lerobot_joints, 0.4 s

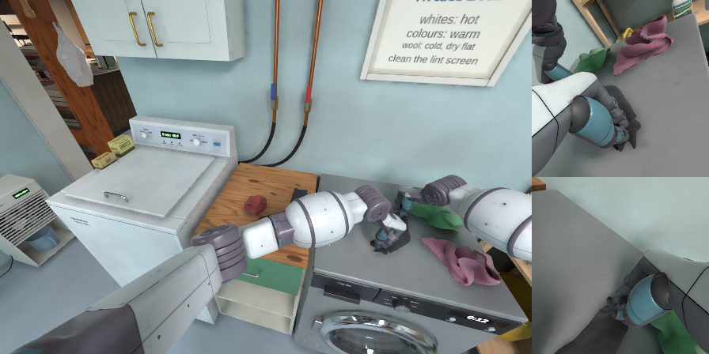R joints 78 53 -77 72 59 -43 31, 846 -455 871, -1 0 -100, 100 -5 -1, 0, tips 21 47 154, 30 64 155, 6 62 154. L joints 69 -1 -70 72 48 -58 3, 673 -337 872, 0 -1 -100, -46 89 -1, 0, tips 21 -47 154, 30 -66 156, 6 -62 155. Torso joints 530. Base. Head 9 37. Camera 160 14 1520, 79 12 -60, 15 -99 0
{"right_j1.pos": 77.8, "right_j2.pos": 53.4, "right_j3.pos": -77.1, "right_j4.pos": 72.3, "right_j5.pos": 59.1, "right_j6.pos": -43.1, "right_j7.pos": 31.3, "right_grip.pos": 0, "right_thumb_x.pos": 21.0, "right_thumb_y.pos": 46.6, "right_thumb_z.pos": 153.5, "right_index_x.pos": 30.1, "right_index_y.pos": 64.4, "right_index_z.pos": 155.0, "right_middle_x.pos": 5.7, "right_middle_y.pos": 61.9, "right_middle_z.pos": 153.8, "left_j1.pos": 69.4, "left_j2.pos": -1.5, "left_j3.pos": -70.1, "left_j4.pos": 72.1, "left_j5.pos": 48.1, "left_j6.pos": -58.2, "left_j7.pos": 2.6, "left_grip.pos": 0, "left_thumb_x.pos": 21.0, "left_thumb_y.pos": -46.7, "left_thumb_z.pos": 154.4, "left_index_x.pos": 29.8, "left_index_y.pos": -65.6, "left_index_z.pos": 155.6, "left_middle_x.pos": 5.6, "left_middle_y.pos": -61.7, "left_middle_z.pos": 155.1, "t1.pos": 530.3, "forward.pos": 0.0, "left.pos": 0.0, "turn_left.pos": 0.0, "pan.pos": 8.6, "tilt.pos": 37.3}

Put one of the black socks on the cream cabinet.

{"right_j1.pos": 78.9, "right_j2.pos": 54.6, "right_j3.pos": -76.3, "right_j4.pos": 74.6, "right_j5.pos": 59.3, "right_j6.pos": -45.3, "right_j7.pos": 31.4, "right_grip.pos": 0, "right_thumb_x.pos": 25.0, "right_thumb_y.pos": 76.6, "right_thumb_z.pos": 141.5, "right_index_x.pos": 28.6, "right_index_y.pos": 45.0, "right_index_z.pos": 147.1, "right_middle_x.pos": 6.8, "right_middle_y.pos": 54.0, "right_middle_z.pos": 150.2, "left_j1.pos": 70.6, "left_j2.pos": -1.1, "left_j3.pos": -69.3, "left_j4.pos": 74.3, "left_j5.pos": 48.4, "left_j6.pos": -60.6, "left_j7.pos": 3.7, "left_grip.pos": 0, "left_thumb_x.pos": 24.9, "left_thumb_y.pos": -77.8, "left_thumb_z.pos": 141.3, "left_index_x.pos": 28.9, "left_index_y.pos": -44.3, "left_index_z.pos": 146.6, "left_middle_x.pos": 6.5, "left_middle_y.pos": -51.6, "left_middle_z.pos": 149.0, "t1.pos": 530.0, "forward.pos": -0.1, "left.pos": 0.0, "turn_left.pos": 0.0, "pan.pos": 8.6, "tilt.pos": 37.3}
